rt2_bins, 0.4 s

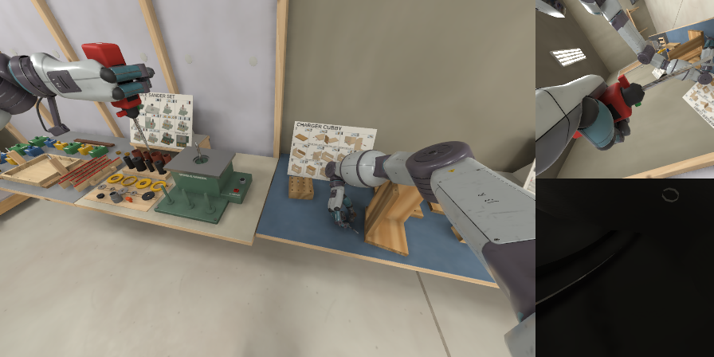R 582 -452 784, -67 -36 -65, -48 88 1, 7, tips 24 39 133, 26 78 136, 8 55 93. L 700 152 1352, 70 -71 -2, 71 70 -11, 0, tips 13 -57 141, 27 -38 131, 8 -44 97. Base. Head -11 41. Camera 203 -17 1442, 74 -14 -66, -19 -98 0

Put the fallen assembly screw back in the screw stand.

0 125 126 117 128 128 127 240 128 128 128 128 128 128 128 128 128 128 128 128 128 128 128 255 128 128 128 128 128 128 128 128 128 128 128 128 128 128
